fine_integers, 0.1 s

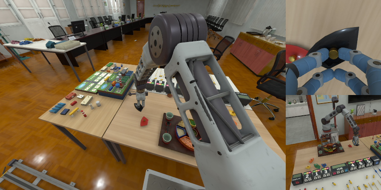R 739 362 94, 0 0 -100, 94 33 0, 11, tips 18 -13 147, 18 14 146, -18 7 144, -18 -6 144. Base. Head 15 42. Camera 246 212 674, 71 19 -67, 26 -97 0
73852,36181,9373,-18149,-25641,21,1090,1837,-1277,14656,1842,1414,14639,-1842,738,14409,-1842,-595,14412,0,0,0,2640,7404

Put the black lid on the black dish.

72577,30082,10885,-21657,-22751,26,0,1837,-534,14367,1842,378,14246,-1842,457,14306,-1842,-320,14308,-7,22,-1,2650,7391
